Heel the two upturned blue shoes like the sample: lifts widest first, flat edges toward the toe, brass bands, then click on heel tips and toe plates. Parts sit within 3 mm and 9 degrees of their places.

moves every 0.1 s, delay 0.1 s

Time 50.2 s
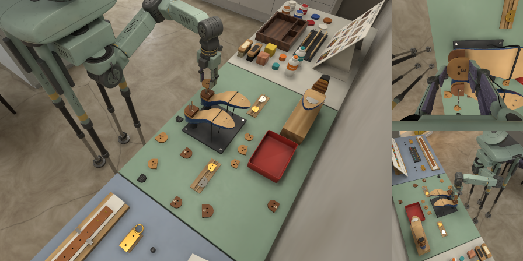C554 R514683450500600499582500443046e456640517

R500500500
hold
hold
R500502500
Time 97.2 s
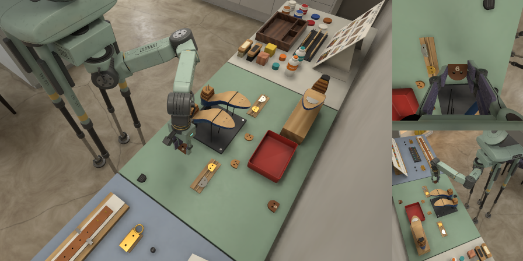C554 R491697376500600499416501554041e488647466

R509476547501453500500e483487542
R508478547501454501500e484494541
R509482549501454501500
R509485550501454500500e474488542
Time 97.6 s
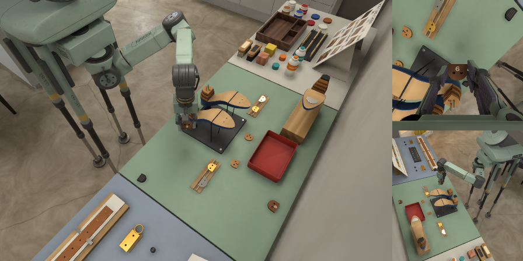C554 R494687396500600499401500488041e480640485

R509491549501456500500e479501539
R508496544500460500500e481506535
R507500535500469501500e482501527
R505501525501478501500
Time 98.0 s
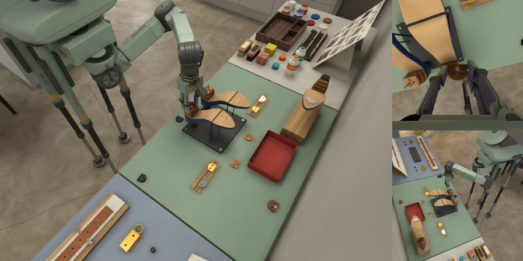C554 R497683416500600499427500431041e470639501

R502501512501489500500
hold
R500500500
R500500500500500500500
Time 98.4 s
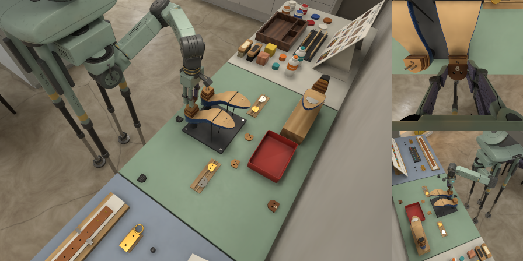C554 R498683423500600500443500418041e466638506

hold
R500502500
R500504500
R500507500
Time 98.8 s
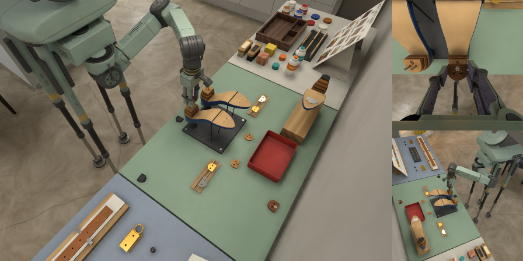C554 R498683423500600500443500418041e466638506

R500509500
R500513500
R500517500
R500521500
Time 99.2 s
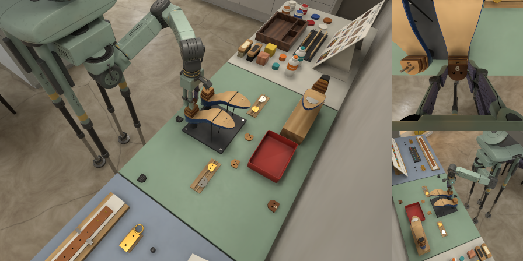C554 R498686423501600500443500418042e467639507

R501518500
R502513499
hold
hold
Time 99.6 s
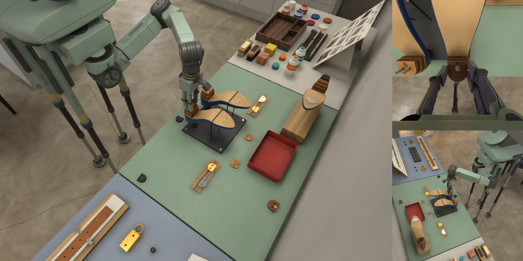C554 R498689423501600500443500418041e467641507

hold
R502505499
R502498499
R502490499
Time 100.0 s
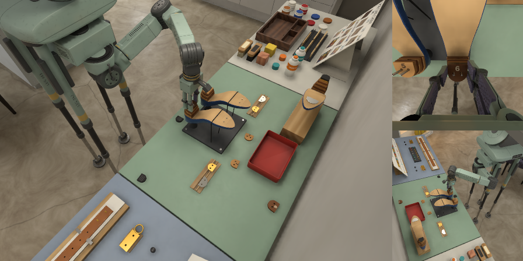C554 R498690423500600500443500418041e467641507

R502482499
R502479499
R501484499
R501493500
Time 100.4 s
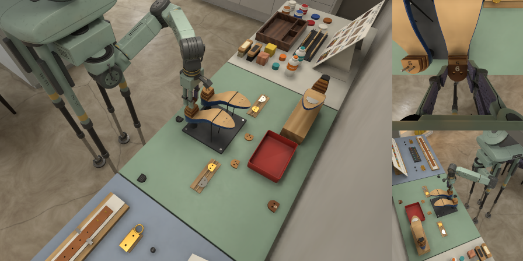C554 R498684423500600500443500418041e466639507

hold
hold
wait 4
R499501500496500494500
R498503501493500489500
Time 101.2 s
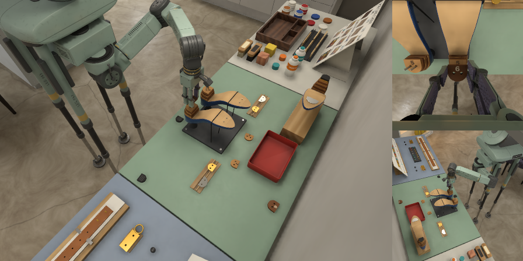C554 R498683423500600500443500418041e466638506

R498505502493500490500
R499508501495500494500
R500514500
R500517500500500499500
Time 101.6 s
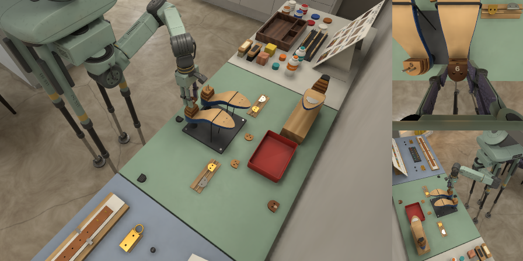C554 R498685424513599491443500418041e461641513

R501517500
R501513500
R501507499
R501503499
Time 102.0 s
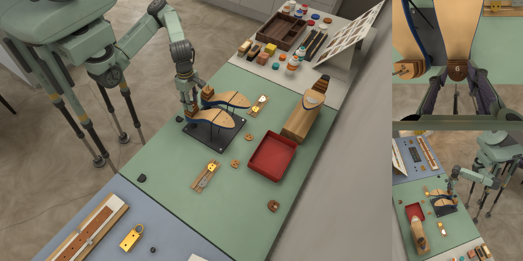C554 R498692424514599491443501418041e461644514

hold
hold
R501502500500500500510
R501502500500500500509
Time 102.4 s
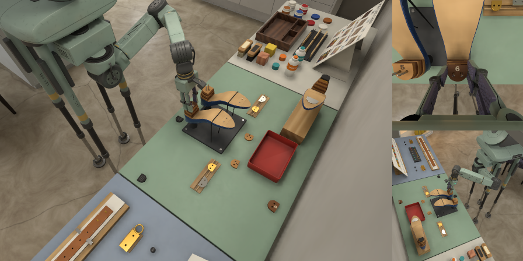C554 R498692424514599491443501418041e462644514

hold
hold
R499497500
R500492500
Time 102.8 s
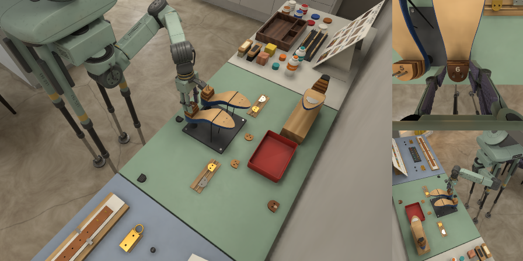C554 R498692423514599491443501418050e462644514

R500485500
R500477500
R500475500
R500479500
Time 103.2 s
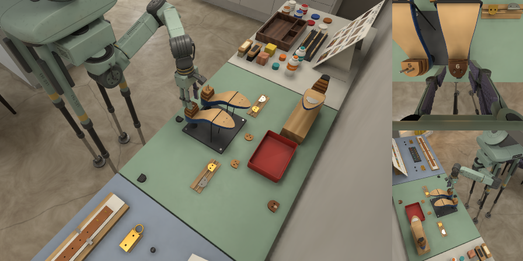C554 R498685424514599491443501418050e461641513

R500486500
hold
hold
hold
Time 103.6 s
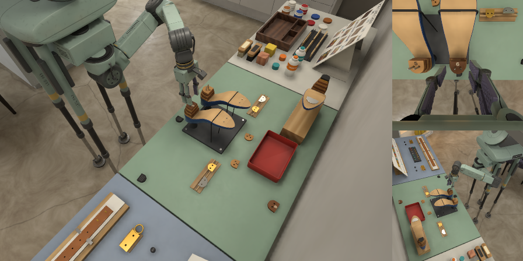C554 R498680424514599491443501418050e460639512

hold
hold
Re506509499
Re510516499
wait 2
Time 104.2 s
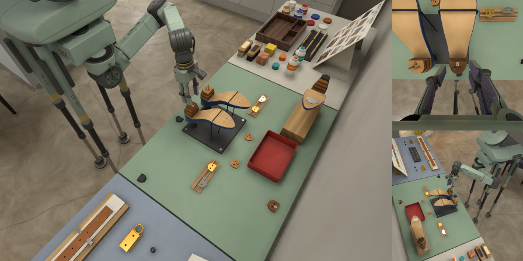C554 R498680424514599491443501418050e463642512

hold
B502500500
B511501500
B526503500
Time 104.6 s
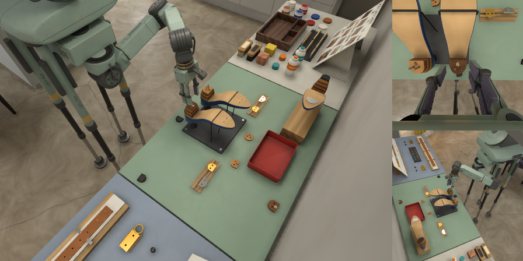C554 R498680423514599491443501418050e463643512

B540505500
B551506500
B557507500
B556507500
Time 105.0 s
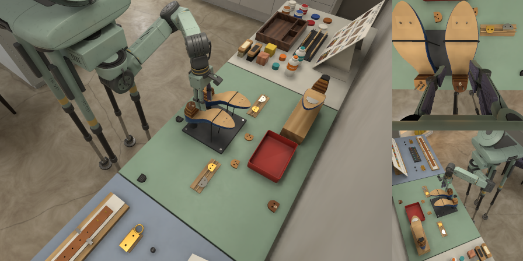C554 R514680415514599491443501418050e477643505

B550506500
B539505500
B525503500
hold
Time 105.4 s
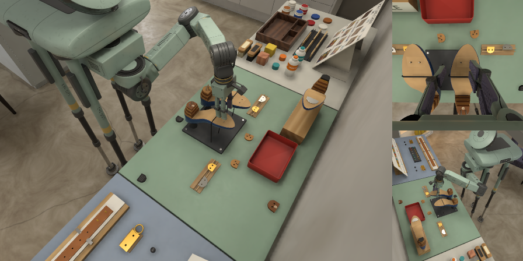C554 R532680405514599492443501418050e496643495

hold
hold
hold
hold
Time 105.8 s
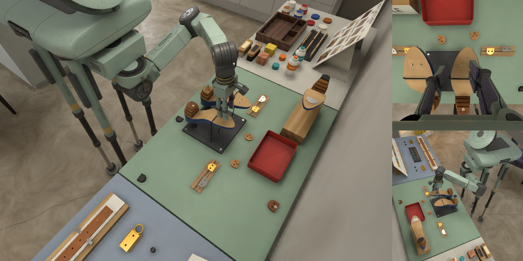C554 R533680405514599491443501418050e498643494

hold
R500499500
hold
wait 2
R502497496500498500500
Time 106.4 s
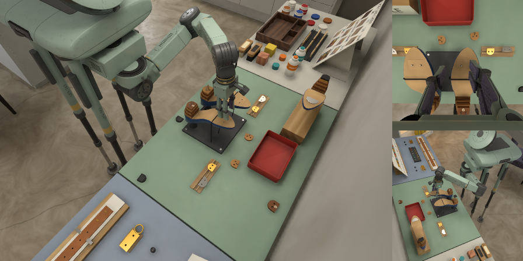C554 R533680405514599491443501418050e498643494

R505496490500495501500
R512497478499489502500
R519501467499483503500e521490467
R526507455499477504500e533501455
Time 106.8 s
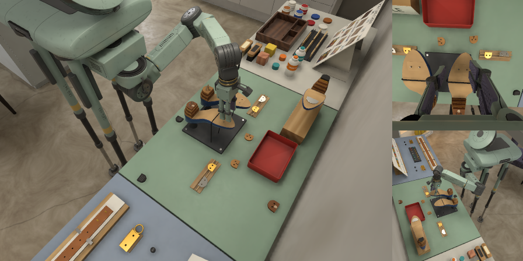C554 R535679401513599492450499413050e501640489

R530515448498473504500e534504448
R531522444499471504500e530503444
R530525445499471503500e525505444
R530526447499471502500e525519444
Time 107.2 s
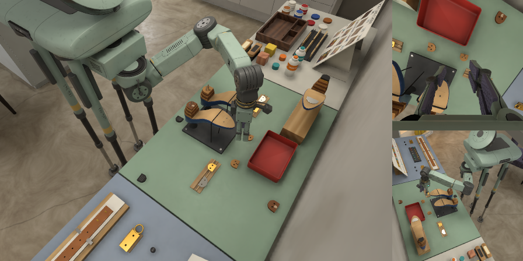C554 R548684380508600495486496401050e515640468

R530530447499470503500e523524442
R529533448499471503500
R529534449500471502500
R528535450500471502500
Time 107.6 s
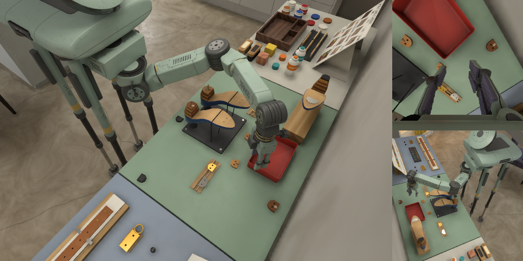C554 R561696358504600497528496404050e524648443

R527537450500470502500
R525536455500472501500
R522532461501476501500
R516523472500483500500
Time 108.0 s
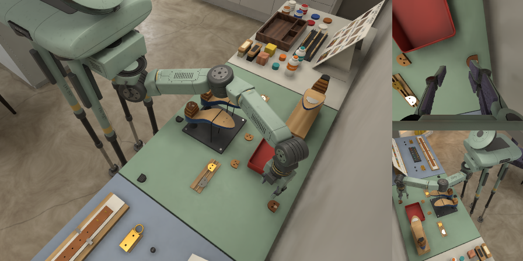C554 R572711338500600499565499424050e525657415

R510515482500489499500
R506508493500494499500
hold
R501501500
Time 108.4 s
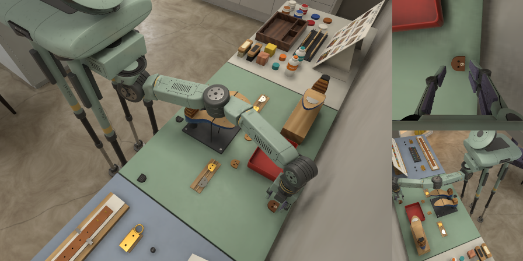C554 R577718330499600500578501437050e521662400

hold
hold
R500504500
R501509500
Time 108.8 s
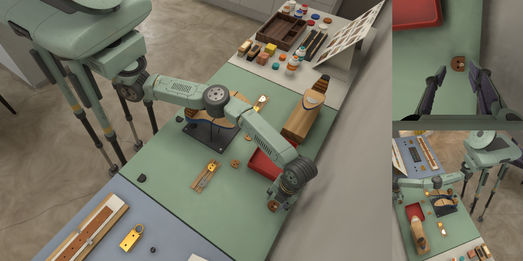C554 R577718330500600500578500437050e522663400

R501515500
R500518500
R500516500
R500511500500500500478
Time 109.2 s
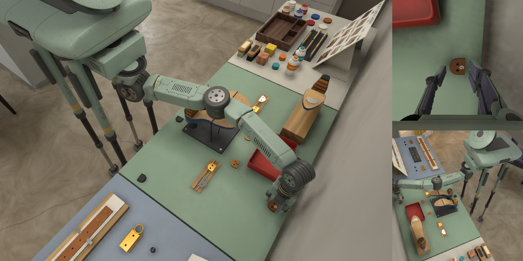C554 R578724330500600500578500437050e522665401

R500506500
hold
hold
R500500500
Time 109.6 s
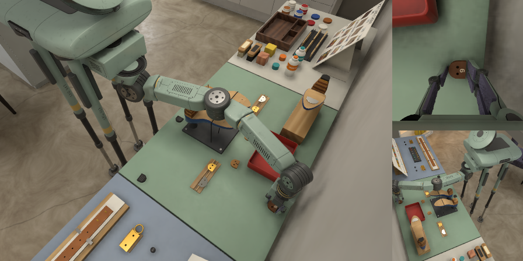C554 R578727330500600500578500437039e522667401

hold
hold
hold
hold
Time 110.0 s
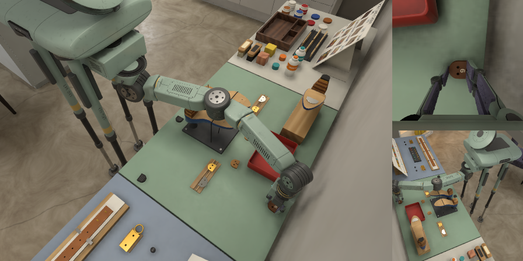C554 R578727330500600500578500437037e522667401

R498494503
R496487507
R493475516
R488466524500499500500
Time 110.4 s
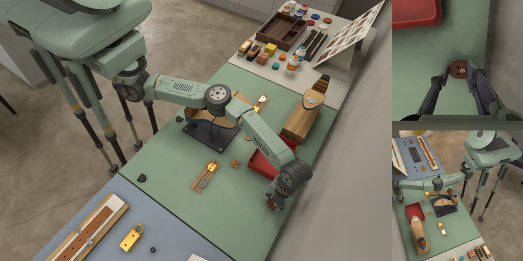C554 R576723332500600500578500437037e523665404

R484459532
R481457538e503469548
R479456542500499501500e499467550
R478458544
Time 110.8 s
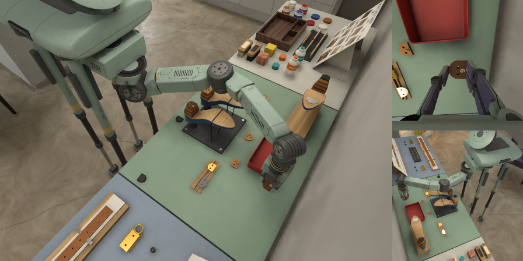C554 R569706346501600500579499438037e526653422

R477462546
R476465548501499502500
R475469550
R474473550e487492550
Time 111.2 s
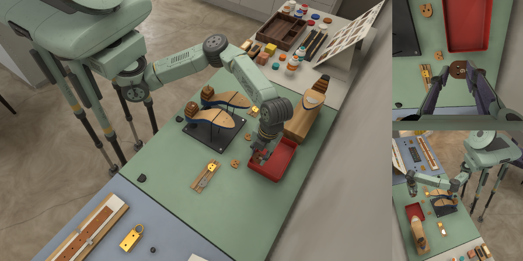C554 R559691365501600500580499439037e522641445

R473477553501499501500e487501553
R473481556e483501553
R473486556500499502500
R472489556500499502500
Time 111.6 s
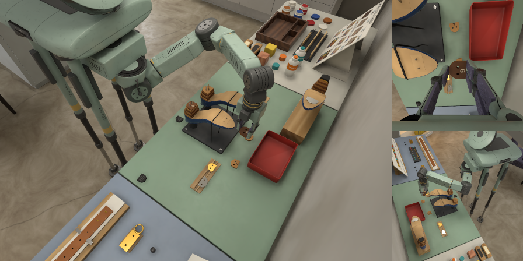C554 R547682388501600500580499440037e515639467

R472493555
R471495557501499501500
R471498558
R472501557501499501500e457507546
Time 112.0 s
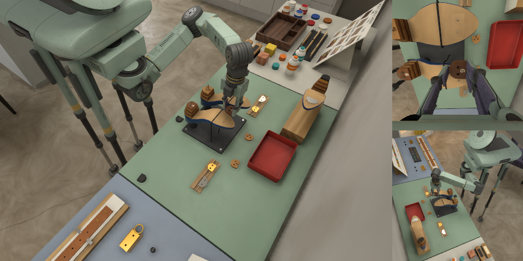C554 R535679411501600500581499442036e501639489

R472504558
R472505556500499501500
R473506554e449515537
R475507551e443506530
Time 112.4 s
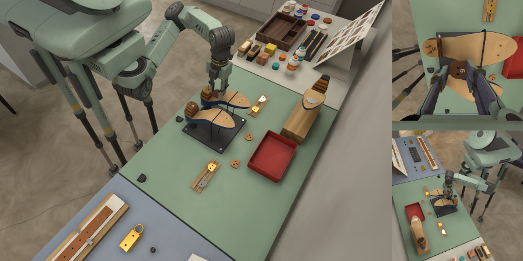C554 R522681434501600499582499443036e481644508

R480506540501499501500e449497519
R486504527e466498510
R493502514e484501505
Re496500501
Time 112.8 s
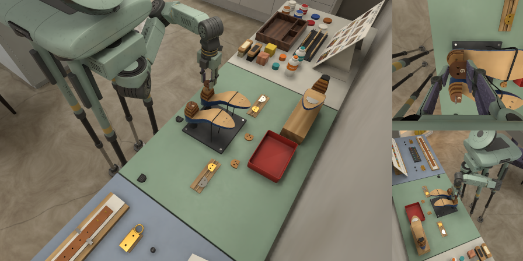C554 R514683449501600500582500443036e460646517

hold
hold
R501502500
R501504500
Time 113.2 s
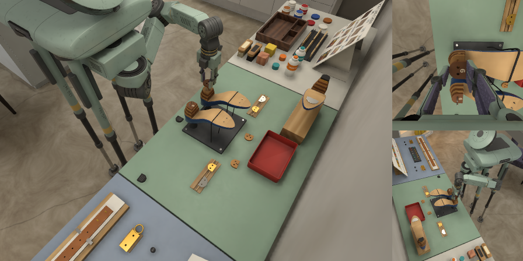C554 R514683450500600500582500443036e459646517

R500507500
R500509501500499500500
R500513501
R500517500
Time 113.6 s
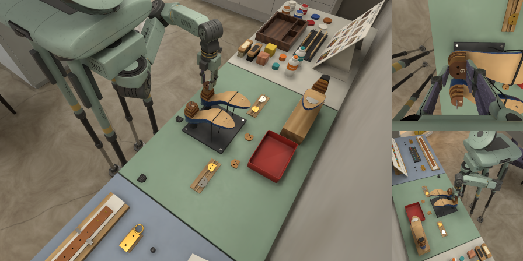C554 R514686450500600500583500444036e459647518

R501516499
R501510500
hold
hold
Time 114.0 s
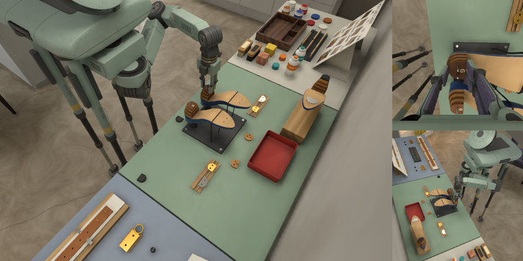C554 R514692450500600500583500444036e459650518

hold
R500501499500500500510
R500501499500500500509
hold
hold
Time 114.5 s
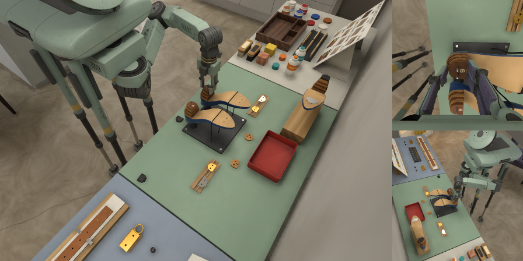C554 R514692450500600501583500444045e459650518

R501497500
R501492499500501500500
R502483493500505500500
R505474485500510500500
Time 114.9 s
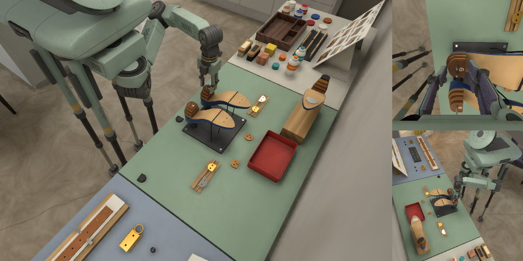C554 R515690449500600500582500443046e460649518

R511468474500517500505
R515468463500523500500
R518473454500527500500
R520480448500529500500
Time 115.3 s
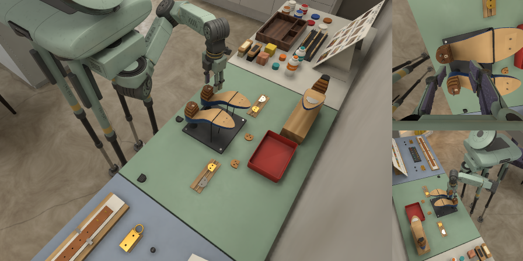C554 R520676437500600500563500423051e472642512

R521487445500529500500
R522493443499529500500
R522500443499529500500e548503455
R521506444499529500500e544507454
